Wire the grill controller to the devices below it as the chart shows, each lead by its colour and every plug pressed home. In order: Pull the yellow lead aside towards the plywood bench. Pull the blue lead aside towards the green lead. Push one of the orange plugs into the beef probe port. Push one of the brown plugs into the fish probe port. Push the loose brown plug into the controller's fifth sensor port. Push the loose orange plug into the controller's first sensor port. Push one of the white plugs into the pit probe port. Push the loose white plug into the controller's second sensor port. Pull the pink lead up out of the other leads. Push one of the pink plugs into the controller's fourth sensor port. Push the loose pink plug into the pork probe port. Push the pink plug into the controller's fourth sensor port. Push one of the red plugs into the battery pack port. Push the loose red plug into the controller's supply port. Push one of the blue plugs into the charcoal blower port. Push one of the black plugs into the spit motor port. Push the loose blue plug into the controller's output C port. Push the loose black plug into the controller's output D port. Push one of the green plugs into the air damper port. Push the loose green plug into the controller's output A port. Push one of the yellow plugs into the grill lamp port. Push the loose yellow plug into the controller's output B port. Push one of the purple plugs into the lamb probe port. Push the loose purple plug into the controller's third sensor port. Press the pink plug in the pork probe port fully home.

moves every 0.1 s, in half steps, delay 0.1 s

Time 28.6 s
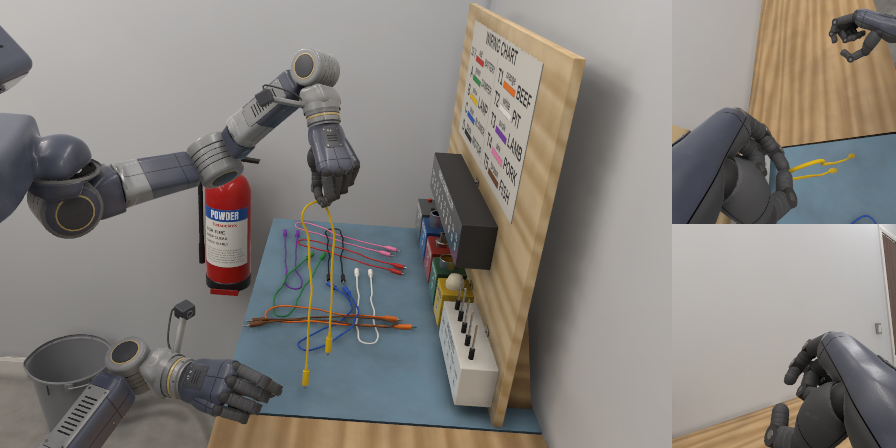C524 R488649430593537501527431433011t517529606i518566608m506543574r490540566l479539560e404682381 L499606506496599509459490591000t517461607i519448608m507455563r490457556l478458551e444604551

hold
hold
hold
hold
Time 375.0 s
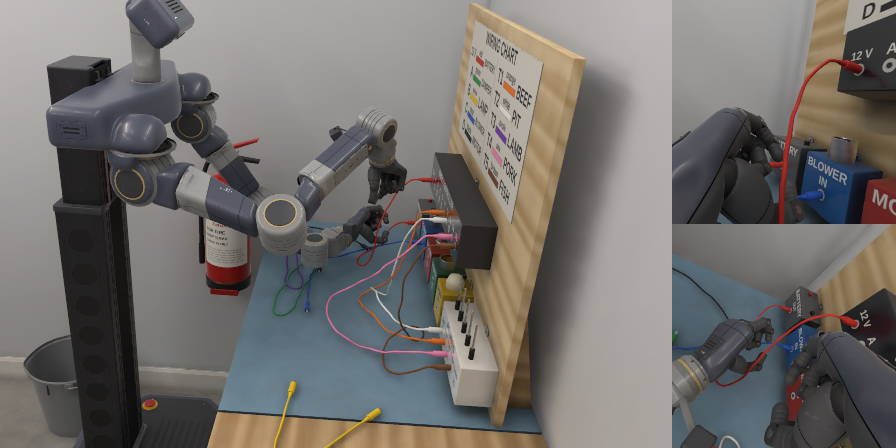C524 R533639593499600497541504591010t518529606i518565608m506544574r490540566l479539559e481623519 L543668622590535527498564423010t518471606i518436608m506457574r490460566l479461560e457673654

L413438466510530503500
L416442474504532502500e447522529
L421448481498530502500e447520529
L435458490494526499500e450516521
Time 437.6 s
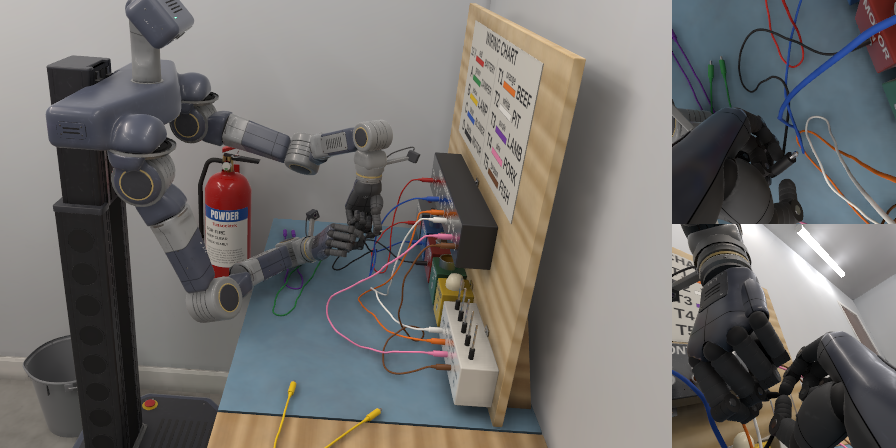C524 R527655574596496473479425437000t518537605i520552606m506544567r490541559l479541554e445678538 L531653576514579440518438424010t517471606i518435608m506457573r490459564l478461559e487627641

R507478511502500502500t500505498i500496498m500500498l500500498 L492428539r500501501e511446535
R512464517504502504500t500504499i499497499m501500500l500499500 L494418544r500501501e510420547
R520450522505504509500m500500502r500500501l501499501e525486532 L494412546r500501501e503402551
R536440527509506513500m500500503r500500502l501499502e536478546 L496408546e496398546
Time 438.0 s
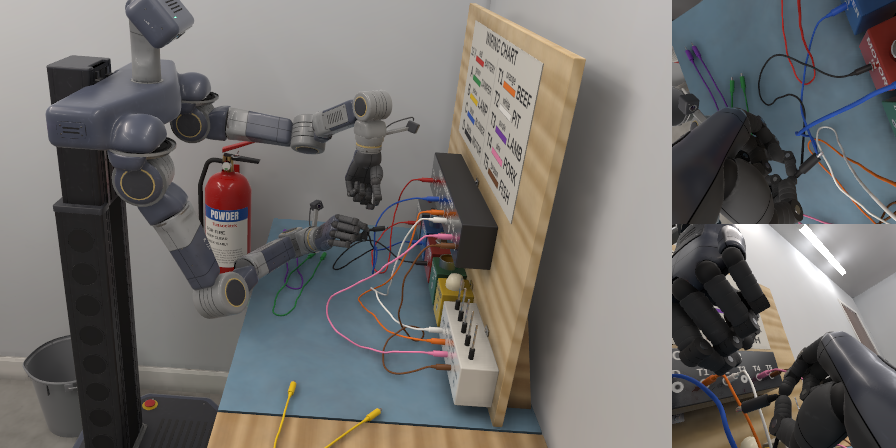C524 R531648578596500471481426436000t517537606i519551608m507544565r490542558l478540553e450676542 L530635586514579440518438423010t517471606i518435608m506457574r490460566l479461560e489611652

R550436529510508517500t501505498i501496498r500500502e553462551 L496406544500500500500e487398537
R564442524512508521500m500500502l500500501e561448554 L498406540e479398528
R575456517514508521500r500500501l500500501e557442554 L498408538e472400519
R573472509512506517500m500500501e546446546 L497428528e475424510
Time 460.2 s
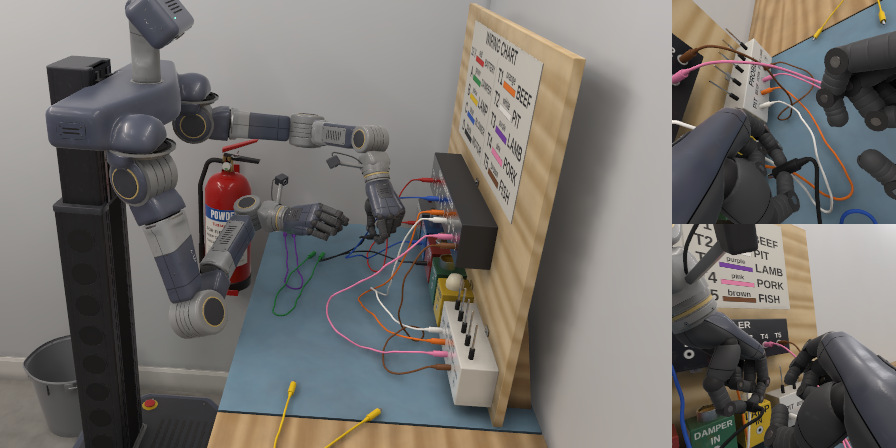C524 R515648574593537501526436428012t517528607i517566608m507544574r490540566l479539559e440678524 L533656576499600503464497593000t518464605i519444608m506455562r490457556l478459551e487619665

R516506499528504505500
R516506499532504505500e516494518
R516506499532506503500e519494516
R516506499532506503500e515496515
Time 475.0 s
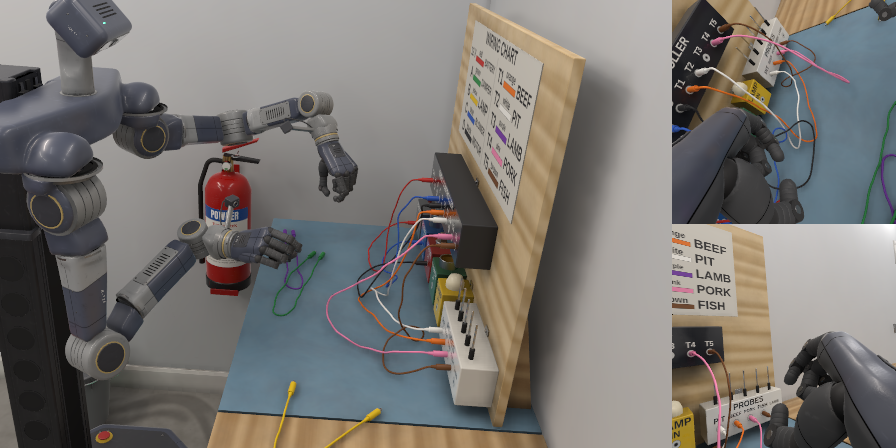C524 R490648537593537499526432432011t518528606i518566608m506544574r490540566l479539560e396686499 L506648609499600501438499578010t518471607i517435608m506457574r490460566l478461559e433625671

L491568592500478500500e437538530
L492570590500476500500e435542524
L490572587500472500500
L490572583500468498500
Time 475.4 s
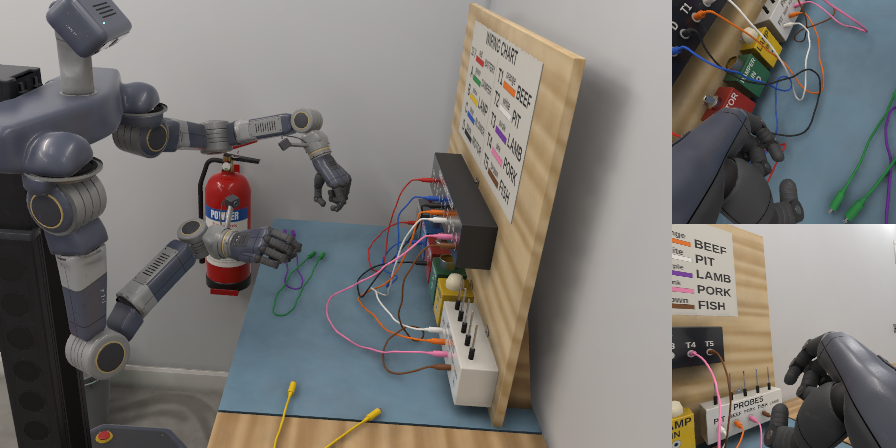C524 R490648537593537499526432432011t518528606i518566608m506544574r490540566l479539560e396686499 L505661627499600500426499568010t518471607i517435608m506457574r490460566l478461559e422631676

L491568572500466498500
L493562558500468498500
L497550536500476498500e470524499
L496538518500484500500
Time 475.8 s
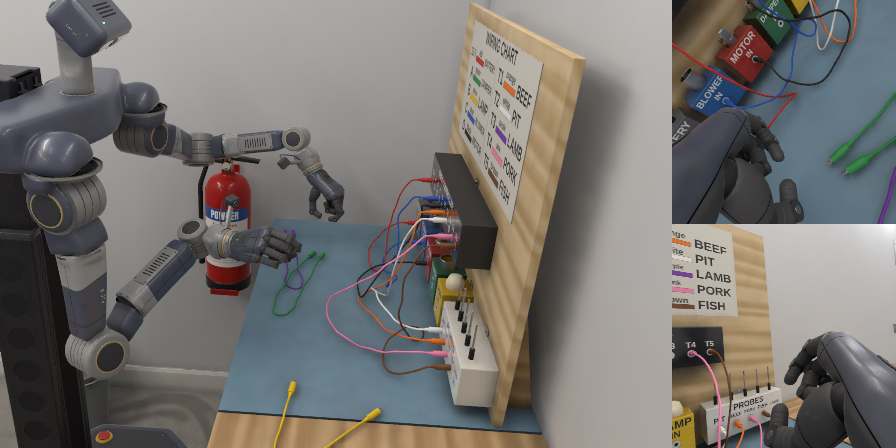C524 R490648537593537499526432432011t518528606i518566608m506544574r490540566l479539560e396686499 L504676642500600499412500548010t518471607i517435608m506457574r490460566l478461559e410641677

L497520506
hold
hold
hold
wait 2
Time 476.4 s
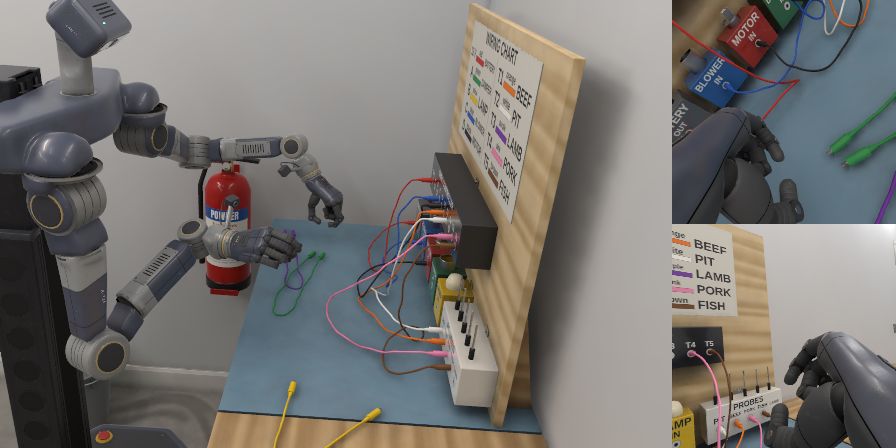C524 R490648537593537499526432432011t518528606i518566608m506544574r490540566l479539560e397686499 L504680644500600499410500544010t518471607i517435608m506457574r490460566l478461559e408644677

R498500496 L498496498
hold
hold
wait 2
Re518494484 L498498498
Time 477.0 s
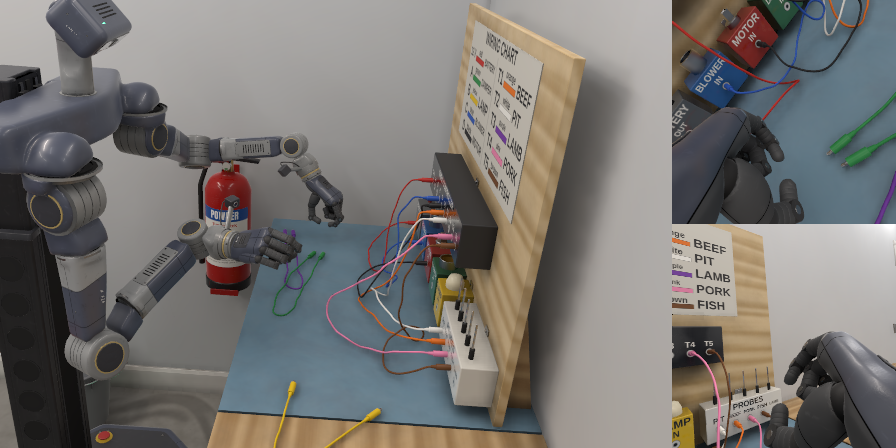C524 R490648537593537499526432432011t518528606i518566608m506544574r490540566l479539560e396686499 L504680644500600499410500544010t518471607i517435608m506457574r490460566l478461559e408643677

Re537488469
Re548486464
Re556482463
Re562476462
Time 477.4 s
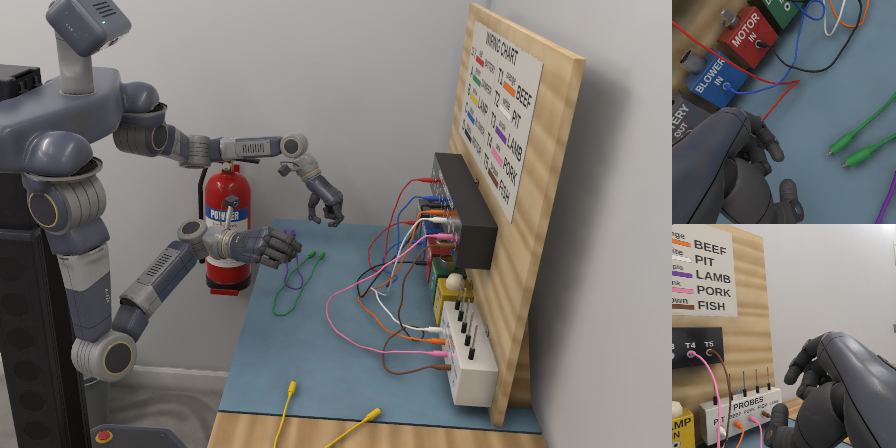C524 R490648537593536499526432432011t518528606i518566608m506544574r490540566l479539560e402684494 L504680644500600499410500544010t518471607i517435608m506457574r490460566l478461559e408643677

Re564470462
Re565464466
R496500498e557466473
Re531482487
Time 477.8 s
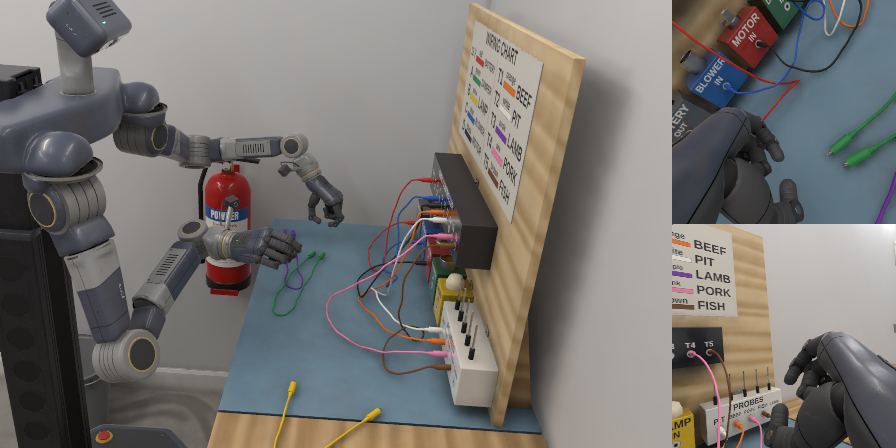C524 R490648537593536499526432432011t518528606i518566608m506544574r490540566l479539560e416677485 L504680644500600499410500544010t518471607i517435608m506457574r490460566l478461559e408643677

hold
hold
L493496493502500500500t500502500i500498500
L487496489t499510500i499489499
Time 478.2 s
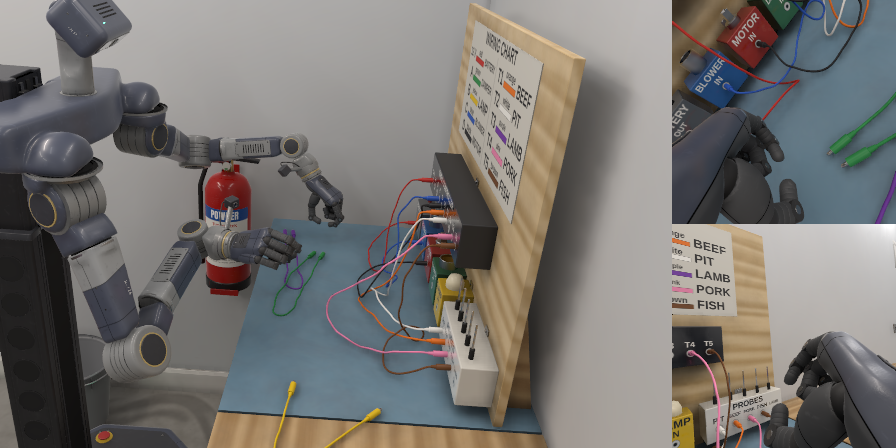C524 R490648537593536499526432432011t518528606i518566608m506544574r490540566l479539560e420675484 L504680644500600499410500544010t518471607i517435608m506457574r490460566l478461559e408643677

L483496486502500502500t497515506i497482508
L481498484t497516512i498480515
L478498480502500504500t498515513
L476498480504500504500t498509508
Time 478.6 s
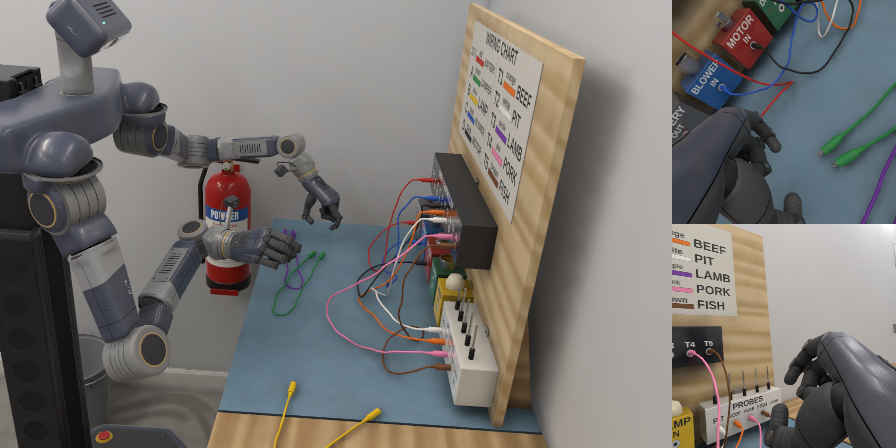C524 R490648537593537499526432432011t518528606i518566608m506544574r490540566l479539560e420675484 L501680641499600501410499544034t515485613i515417617m506457574r490460566l478461559e406643678

L474498477503500506500t499503503
L472500473503502506500
L470506473505502509500t501500500
L472512475505500511500t501501500
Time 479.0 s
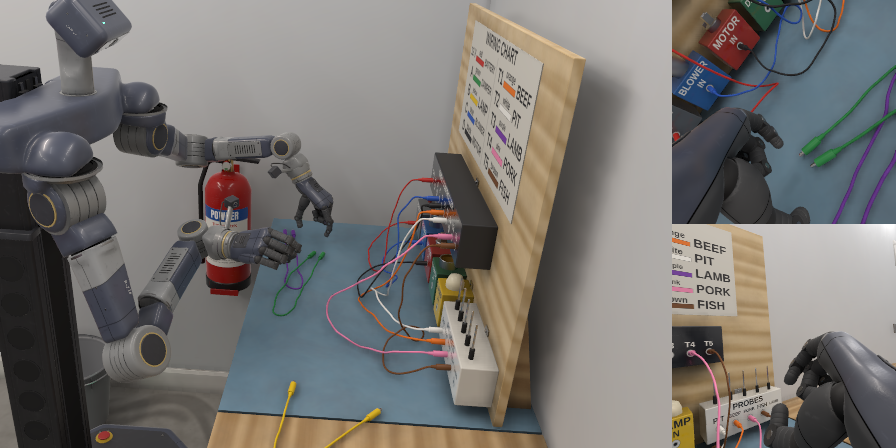C524 R490648537593537499526432432011t518528606i518566608m506544574r490540566l479539560e420675484 L495680636495600503410494544044t514493621i515411623m506457574r490460566l478461559e406643678

L480518480503500508500e506494501
L485522487504500504500
L491522493502500502500
L494522495
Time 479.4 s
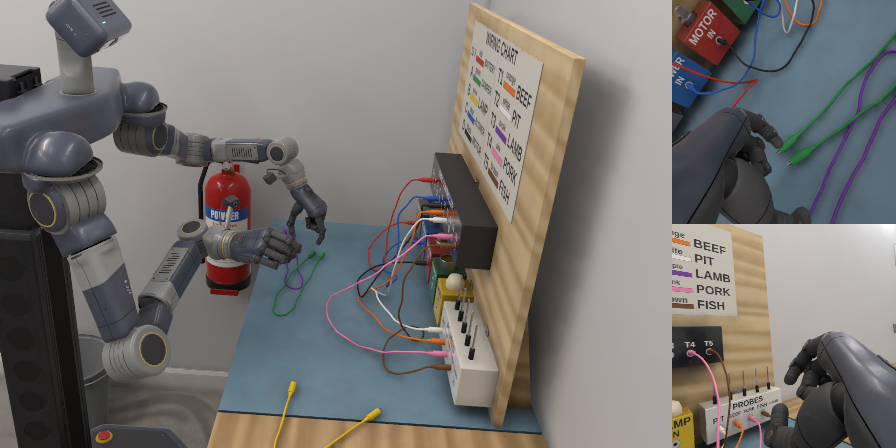C524 R490648537593537499526432432011t518528606i518566608m506544574r490540566l479539560e420675484 L490684633489599506411487544045t515494621i515411623m506457574r490460566l478461559e406643678

L498518498
L498516498
L498514498
L498512498
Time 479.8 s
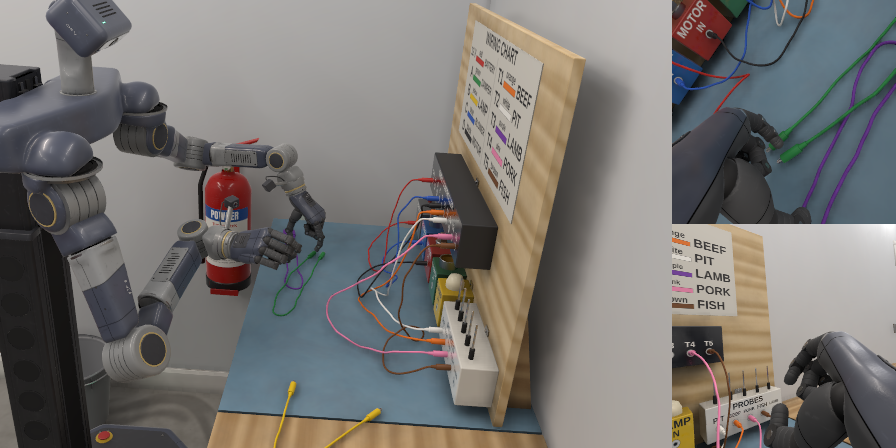C524 R490648537593537499526432432011t518528606i518566608m506544574r490540566l479539560e420675484 L490688632488599506411487544045t515494621i515411623m506457574r490460566l478461559e405645677

L498510498
L498510498
L507506495
L515502491
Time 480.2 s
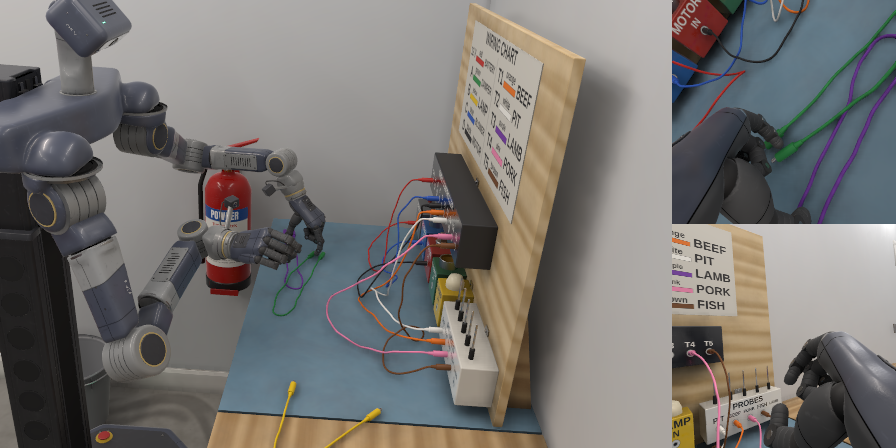C524 R490648537593537499526432432011t518528606i518566608m506544574r490540566l479539560e420675484 L490691632488599506411487544045t515494621i515411623m506457574r490460566l478461559e405646676

L517498490
L517498488
L519498488
L517496490
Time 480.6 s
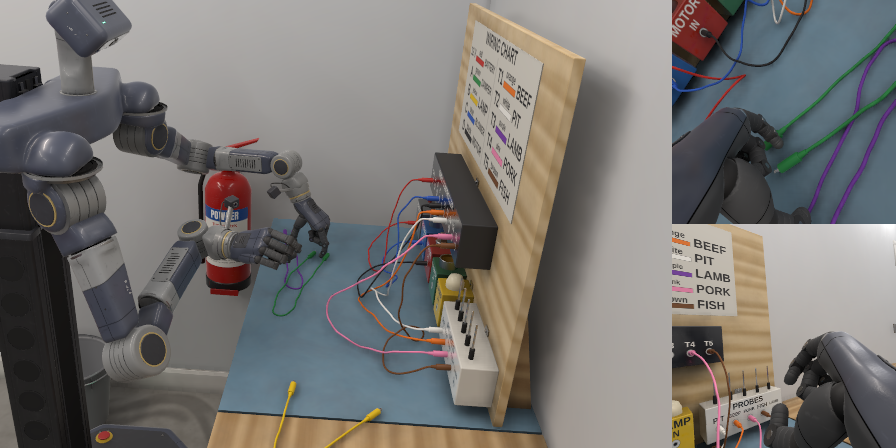C524 R490648537593537499526432432011t518528606i518566608m506544574r490540566l479539560e420675484 L494692630488599506411487544045t515494621i515412623m506457574r490460566l478461559e409646675

L507486495
L496476500t500498498i500504494
L494476501500500498500t501492491i501512485
L496480502498500498500t501488485i501511486
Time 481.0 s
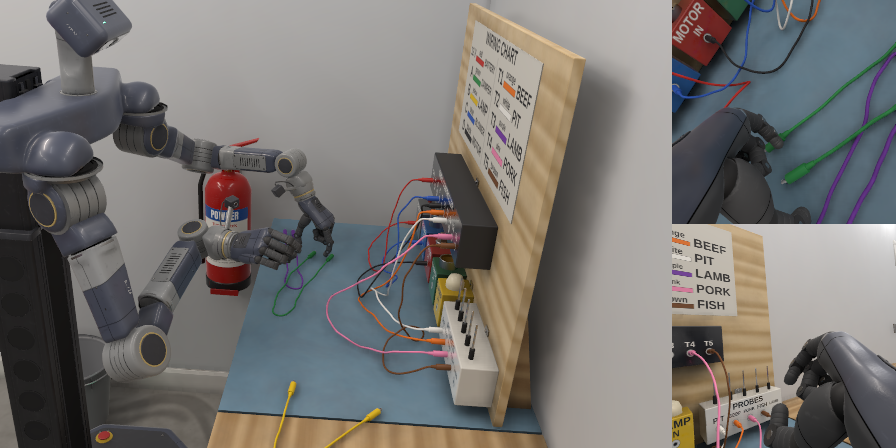C524 R490648537593537499526432432011t518528606i518566608m506544574r490540566l479539560e420675484 L496689629488599506411487544044t515494621i515413621m506457574r490460566l478461559e411645675

L500480502498500496500t501490488i501509492e497490506
L501478506499500494500t501491493i501509498
L503478510499500494500t501490498i501510500
L506480517497500494500t501490500i500505500
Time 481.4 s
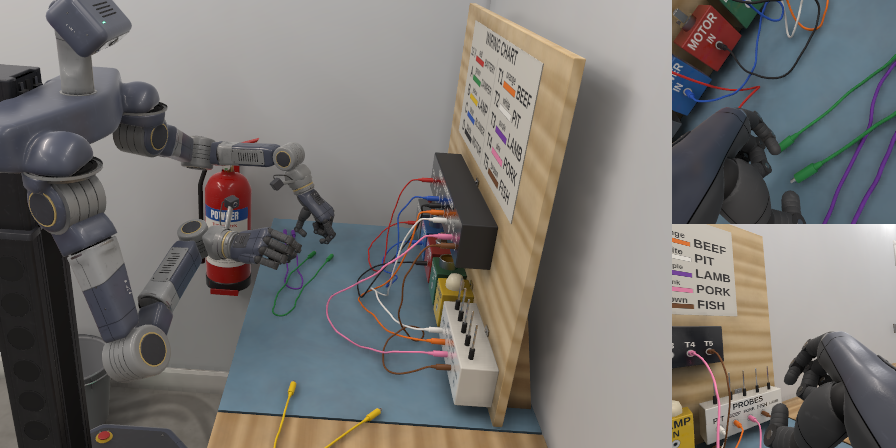C524 R490648537593537499526432432011t518528606i518566608m506544574r490540566l479539560e420675484 L496685630491599505411490544023t516480607i517428608m506457574r490460566l478461559e410643676

L510482521497500494500t501496501i500501500
L512486525496500496500t500502499i501504498m500500499r500500499l501500499
L512488525498500496500t500503500i500502500m500500501r500500501l501500500
L512490525499500494500t500498500
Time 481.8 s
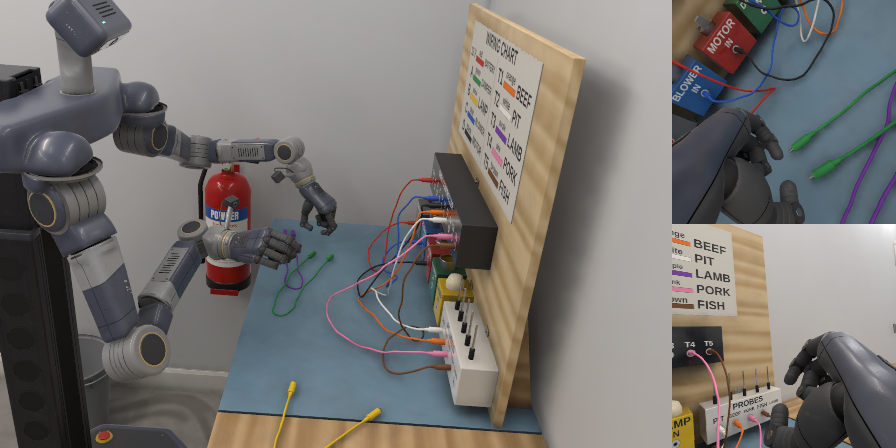C524 R490648537593537499526432432011t518528606i518566608m506544574r490540566l479539560e420675484 L499681636496600502410495544013t517474606i518435607m506457573r490460565l479461559e408643677

L510494523l500500501
L508496521498500496500t500497499i501504499m500499499r500500499l500500499
L508496517t501492496i502509496m500500497r500500497l500500498
L507498515498500498500t500499499i500502499m500499500r500500499l500501500
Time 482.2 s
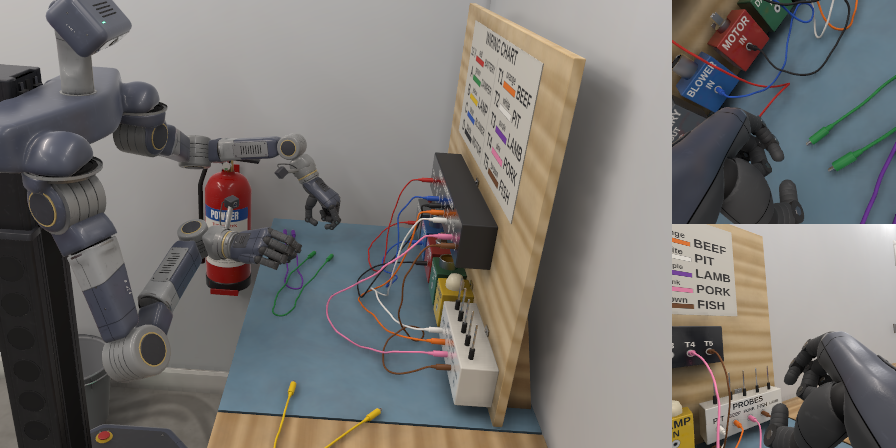C524 R490648537593537499526432432011t518528606i518566608m506544574r490540566l479539560e420675484 L502680640499600501410498544010t517471606i518436608m506457574r490460566l479461559e408644677

L505498511t500501501i499496501m500500501r500500501l500500501
L503498508500500498500m500500502
hold
L498498500i500499501
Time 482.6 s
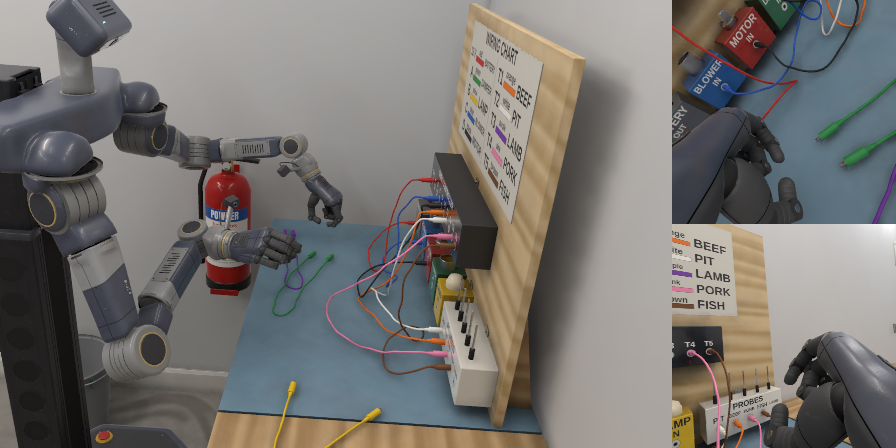C524 R490648537593537499526432432011t518528606i518566608m506544574r490540566l479539560e420675484 L503680643500600501410500544009t517470606i518436607m506456574r490460566l479461559e408644677

hold
L498498498
L498500496e502494504
L492506481
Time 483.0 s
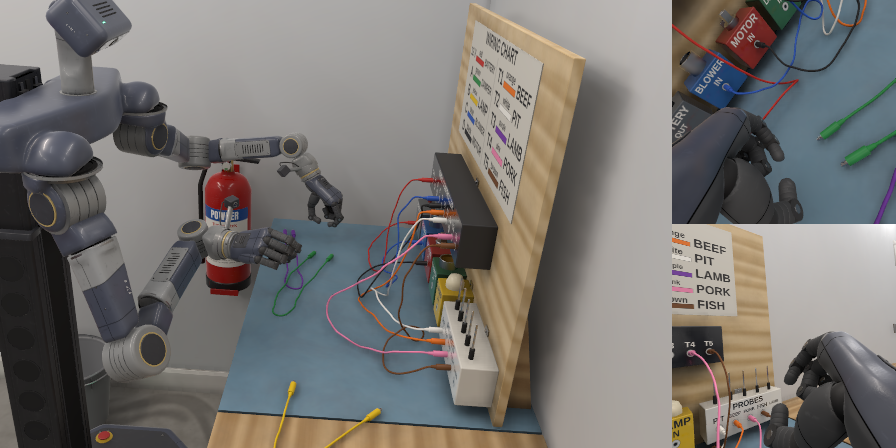C524 R490648537593537499526432432011t518528606i518566608m506544574r490540566l479539560e420675484 L503680643500600501410500544009t517470606i518435608m506457574r490460566l479461559e408644677

L483512466
R498498498 L474524453
L473538447498500500500
L478548456
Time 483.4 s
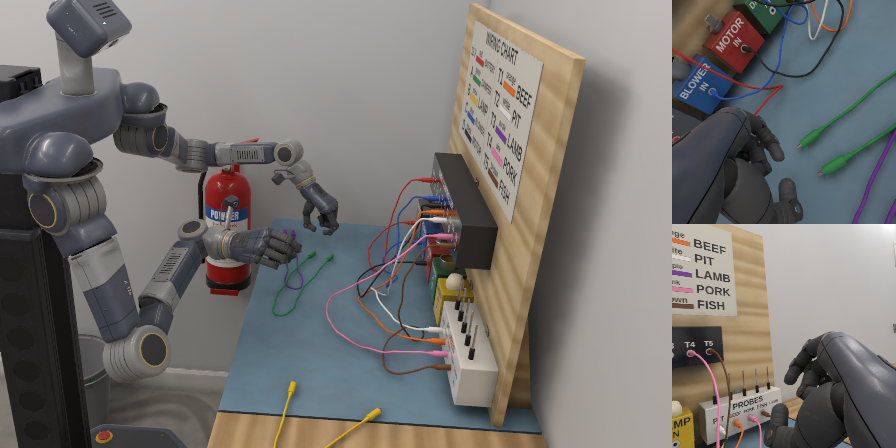C524 R490648537593537499526432432011t518528606i518566608m506544574r490540566l479539560e420675484 L500684636500600500410500545009t517470606i518435608m506457574r490460566l479461559e406646676

L485554470e489526487
L491546485
L496534496
L498522498
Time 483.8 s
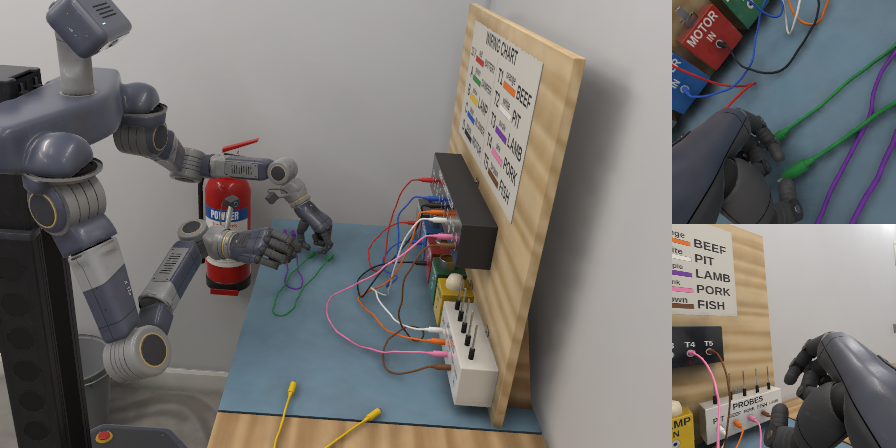C524 R490648537593537499526432432011t518528606i518566608m506544574r490540566l479539560e420675484 L497695630500600500410501545009t517470606i518435608m506457574r490460566l479461559e403652673

L496512498
L498504500
L498500500
hold
Lt500496500i500504500
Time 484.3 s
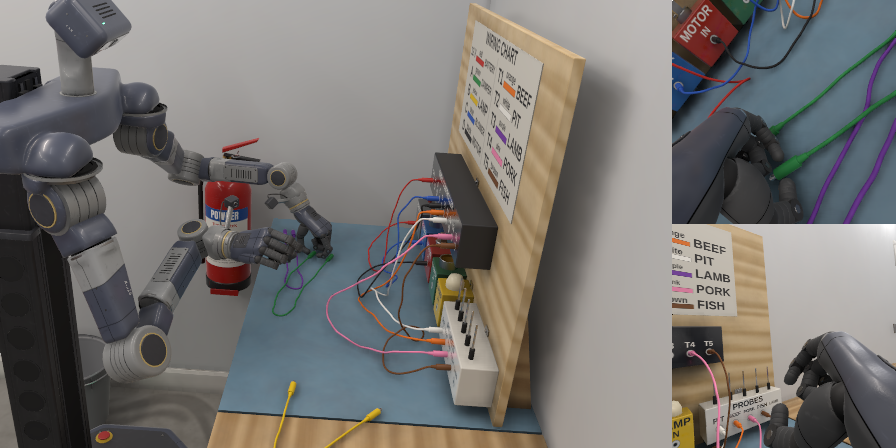C524 R490648537593537499526432432011t518528606i518566608m506544574r490540566l479539560e420675484 L497698630500600500411501545009t517470606i518435608m506457574r490460566l479461559e403654672

Lt500495500i500505500
Li500505500
Li500505500
Lt500499500i500505500
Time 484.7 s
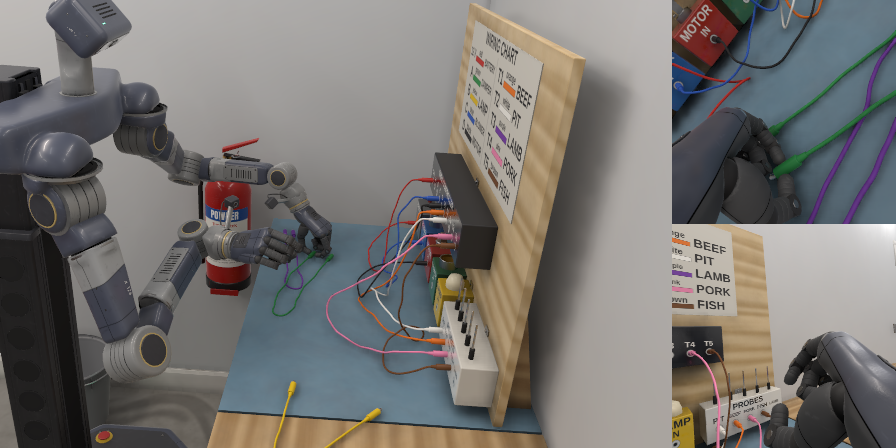C524 R490648537593537499526432432011t518528606i518566608m506544574r490540566l479539560e420675484 L497698630500600500410501545002t517466606i518441608m506457574r490460566l479461559e402654672

Lt500503500i500501500
Lt501496497i501505497m500500498r500500498l500500499
Lt502489493i502510493m500500497r500500497l501500497
Lt502484491i503513491m500500497r500500497
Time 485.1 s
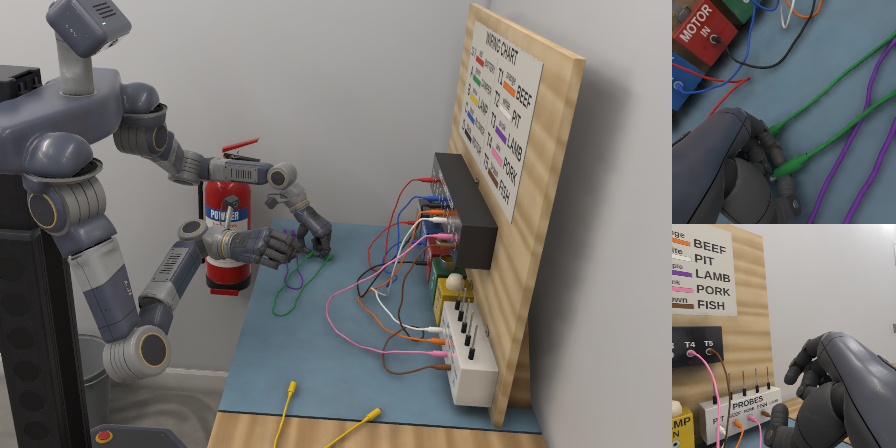C524 R490648537593537499526432432011t518528606i518566608m506544574r490540566l479539560e420675484 L497698630500600500410500545001t518466605i519443607m506457573r490460565l478461559e402654672

Lt502487493i503512493m500500497r500500497l501499497
Lt502486494i503514493m500500497r500500497
Lt501486494m500500497r500500497l500500498
Li503514492m500500497r500500497l500500498
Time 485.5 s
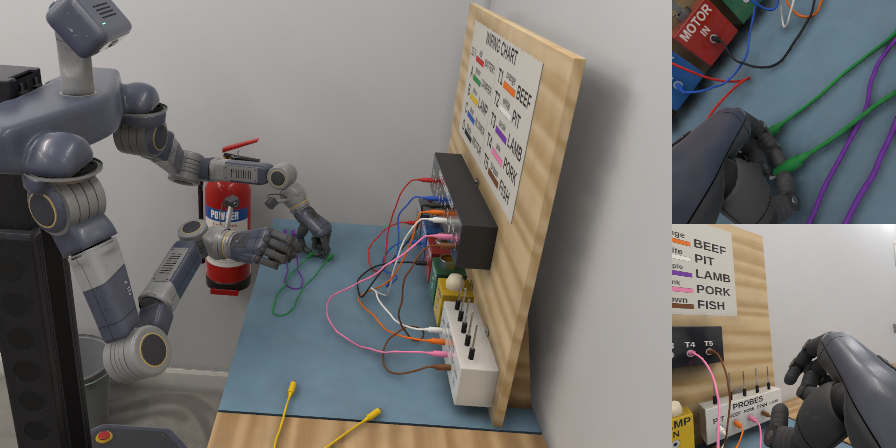C524 R490648537593537499526432432011t518528606i518566608m506544574r490540566l479539560e420675484 L497698630500600500410501545000t518464605i519444607m507457569r490460561l479460555e402654672

L498496498m500500497l500500498
L498486496i503515491m500500497r500499497l500499498
L501474494
L501460486500504500500i503515490m500499498l500499498
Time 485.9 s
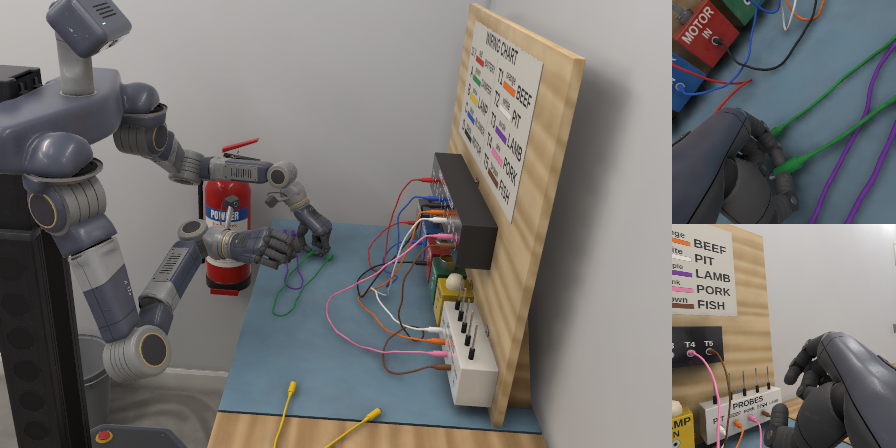C524 R490648537593537499526432432011t518528606i518566608m506544574r490540566l479539560e420675484 L497696630500600500410501544000t517464605i519444608m507456565r490459558l479459553e403654673

L502450476502508502500m500499498r499499499
L506444460502514502500
L509440445500518500500e550464505
L511440429500520500500r500499499l500499500e560462500
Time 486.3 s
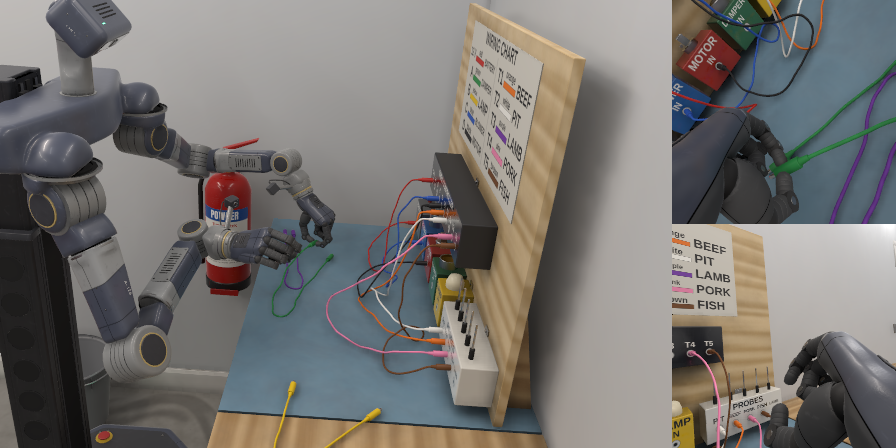C524 R490648537593537499526432432011t518528606i518566608m506544574r490540566l479539560e420675484 L498685624499600500414499551000t517464605i519444608m507455563r490458557l478459551e409649674

L514444419500522500500e571462491
L514450411500522500500
L515454407502520500500
L515460405502518500500
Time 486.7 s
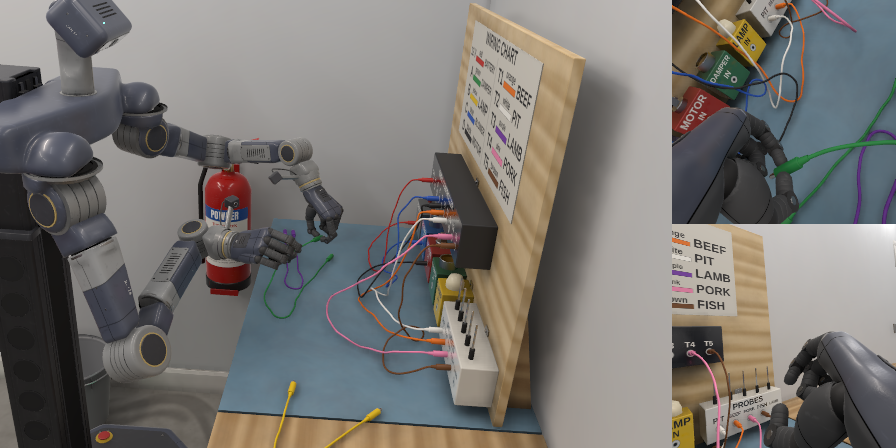C524 R490648537593537499526432432011t518528606i518566608m506544574r490540566l479539560e420675484 L501673606499600501424499565000t517464605i519444608m507455563r490458556l478458551e423641672

L513464405500518502500
L513466403500518500500e573468453
L513468403500518500500e569466448
L513470403500518500500e566472440
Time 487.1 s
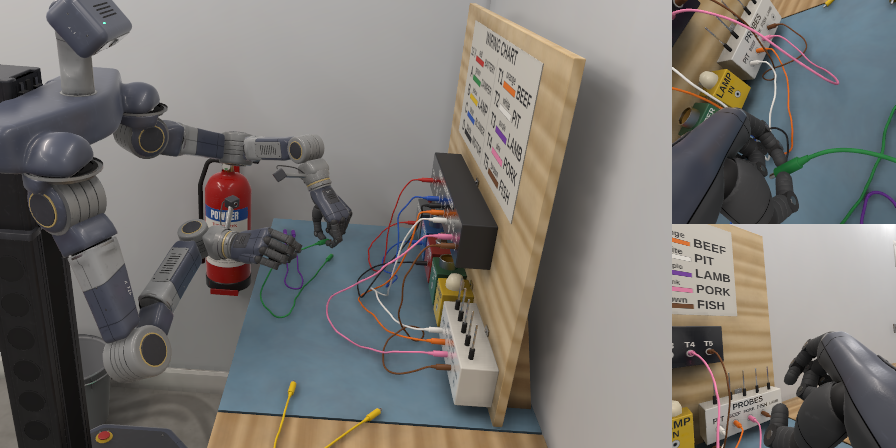C524 R490648537593537499526432432011t518528606i518566608m506544574r490540566l479539560e420675484 L505666585498600502433497575000t517464605i519444608m507455563r490458556l478458551e439634663

L513472401500520500500e560478433
L511476401500520500500e557476427
L509478400500520500500e551474424
L509480404500520498500e543478424
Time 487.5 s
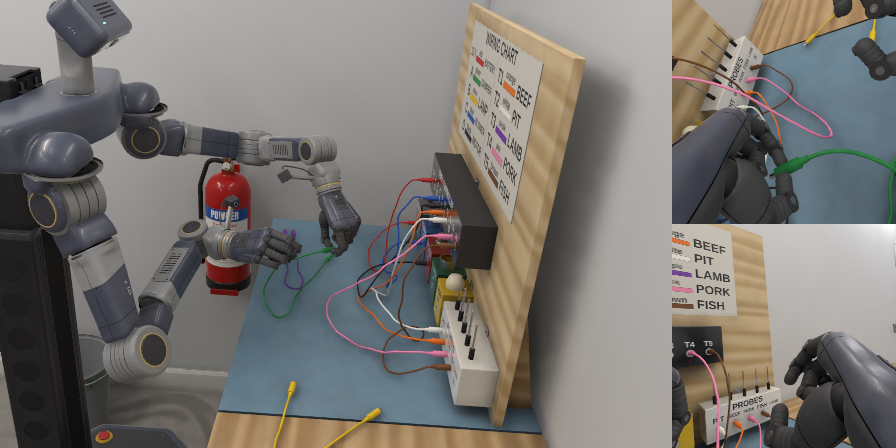C524 R490648537593537499526432432011t518528606i518566608m506544574r490540566l479539560e420675484 L508660563498600503446496584000t517464605i519444608m507455563r490458556l478458551e453628649

L506482412500522498500e535484425
L503486426500520500500t504486493r500499500e526486434
L498490438500518500500
L496492451500512498500
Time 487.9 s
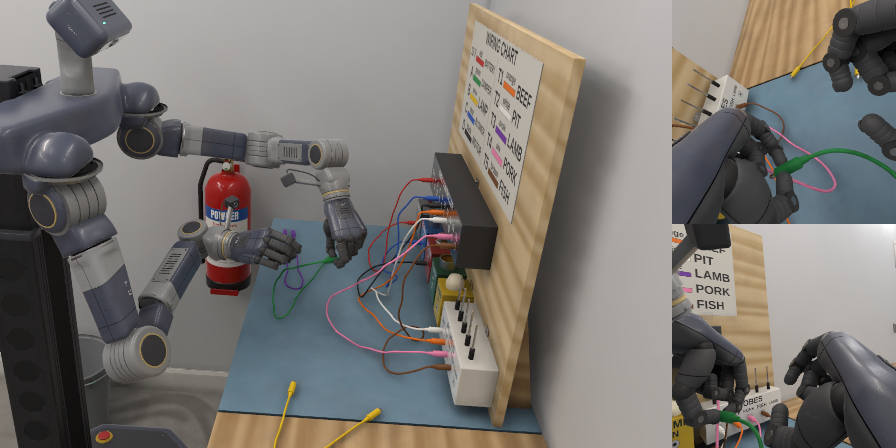C524 R490648537593537499526432432011t518528606i518566608m506544574r490540566l479539560e420675484 L509657545498600504459496591000t518464605i519444608m507455563r490457556l478458551e461624632

L493494465498506498500
L494498483498504500500
L496500496
hold
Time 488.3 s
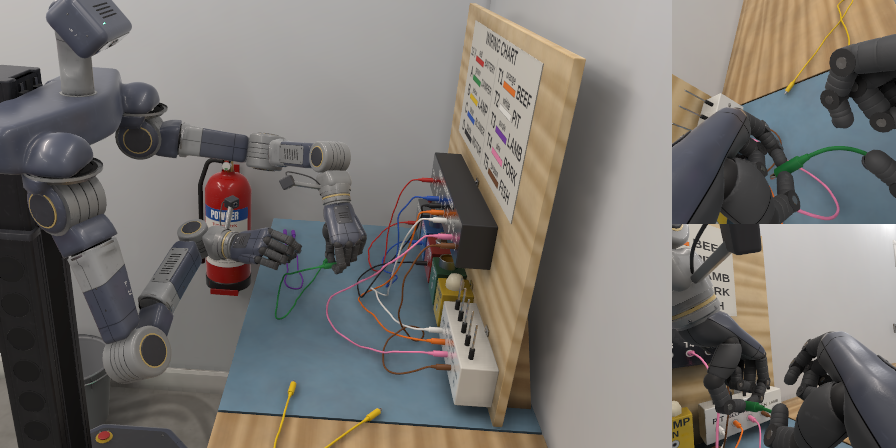C524 R490648537593537499526432432011t518528606i518566608m506544574r490540566l479539560e420675484 L509656538498600504464496593000t518464605i519444608m507455563r490457556l478458551e463623626

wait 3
L498500502
L498500504
hold
hold
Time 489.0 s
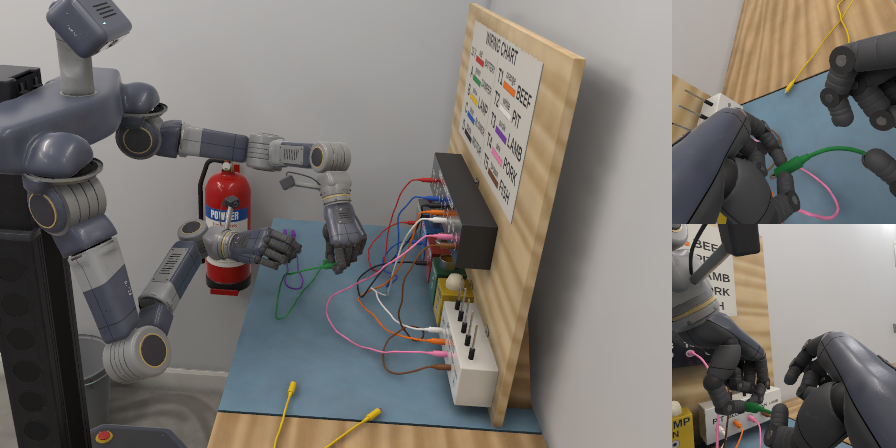C524 R490648537593537499526432432011t518528606i518566608m506544574r490540566l479539560e420675484 L509657539499600503464496593000t518464605i519444608m507455563r490457556l478458551e463623626

hold
B501503500
B504511500
B508522500
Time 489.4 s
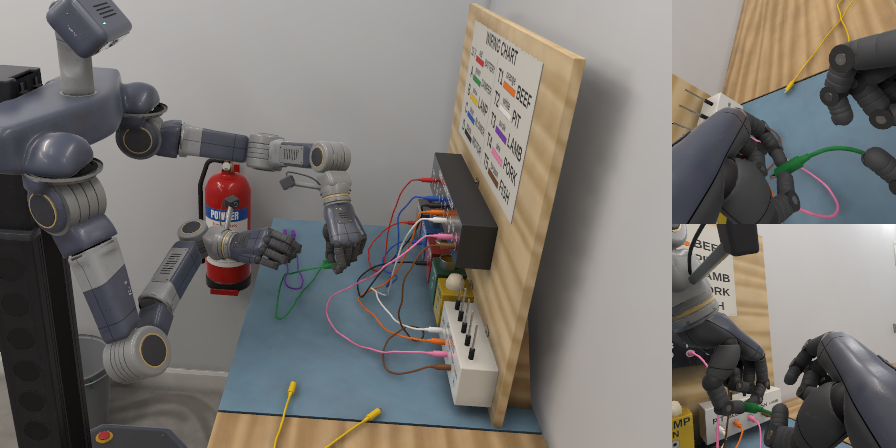C524 R490648537593536499526432432011t518528606i518566608m506544574r490540566l479539560e420675484 L509657539499600504464496593000t518464605i519444608m507455563r490457556l478458551e463623626

Lt502487494i503515489 B513534500
B517544499
B519551499
B521556500
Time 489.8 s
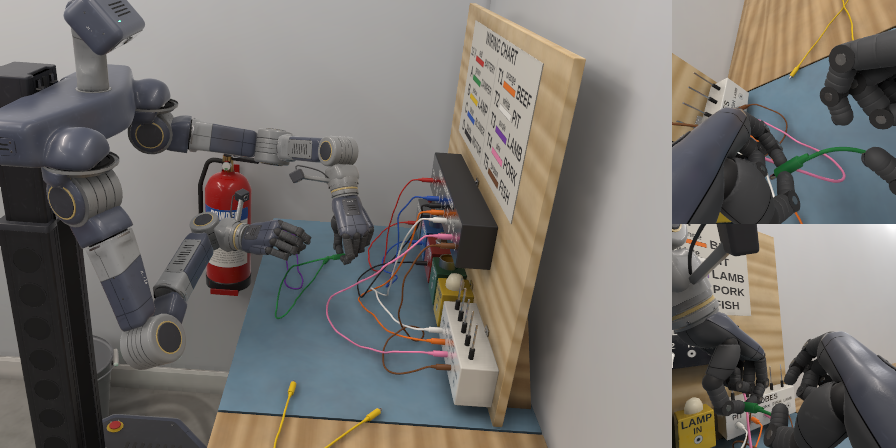C524 R496648550593536499526432432011t518528606i518566608m506544574r490540566l479539560e426675498 L514657552499600504464496593000t518464605i519444607m507455563r490457556l478458551e469623640

B522558500
B522558499
B521555499
B519551500
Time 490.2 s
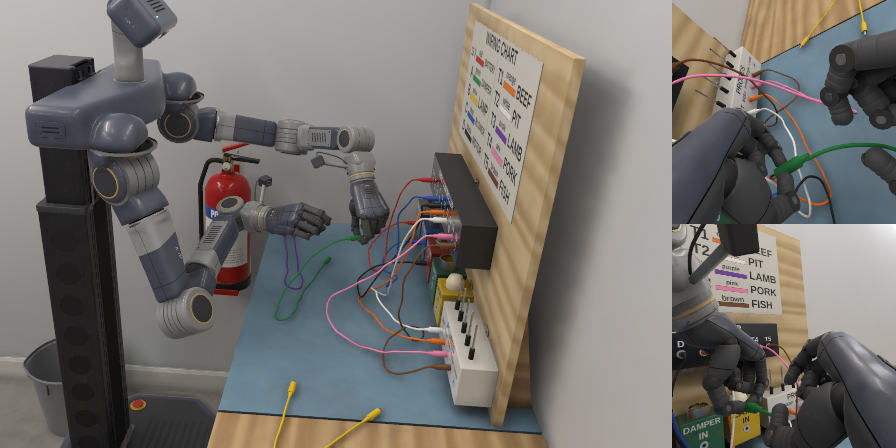C524 R507648578593537499526432432011t518528606i518566608m506544574r490540566l479539560e438675528 L526657580498600503465496593000t518464605i519444607m507455563r490457556l478458551e481623670

B516544500
B513535500
B509523500
B504512500
